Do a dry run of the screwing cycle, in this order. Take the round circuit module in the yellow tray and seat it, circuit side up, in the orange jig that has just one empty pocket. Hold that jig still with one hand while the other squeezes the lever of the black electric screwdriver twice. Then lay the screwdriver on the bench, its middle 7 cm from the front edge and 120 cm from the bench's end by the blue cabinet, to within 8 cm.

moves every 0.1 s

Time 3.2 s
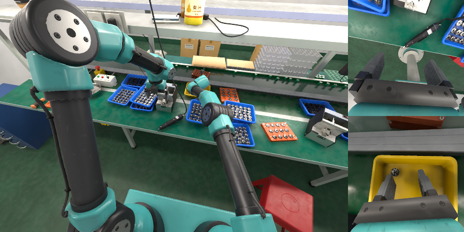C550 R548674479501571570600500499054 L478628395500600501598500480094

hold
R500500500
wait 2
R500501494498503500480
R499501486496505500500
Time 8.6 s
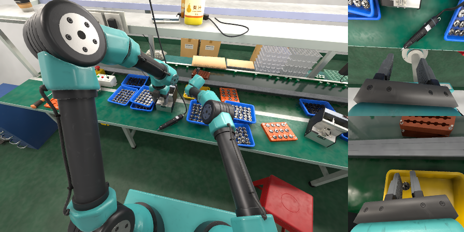C550 R540669481501566575600500499021 L482634394500600501594500465056

hold
R498504499498502500515
R497508498497503500500
R495511497496504500500
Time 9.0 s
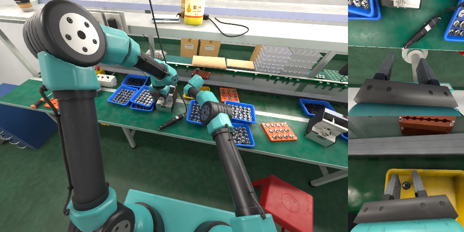C550 R539671480502567574600500497034 L482634394500600501594500465056

R496512497496504500500
R496512498
R499512499
R500509500500501500500
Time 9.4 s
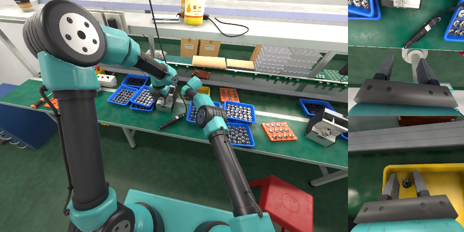C550 R538676479505570571600500493036 L481634394500600501594500465056

R500505500
hold
hold
hold
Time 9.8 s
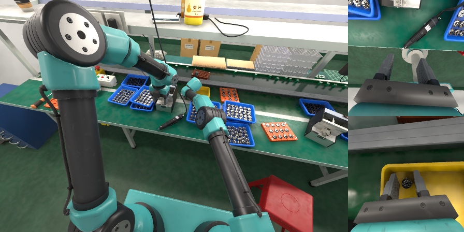C550 R538677479505570571600500492036 L481634394500600501594500465056

R500500500500500500485
hold
hold
hold
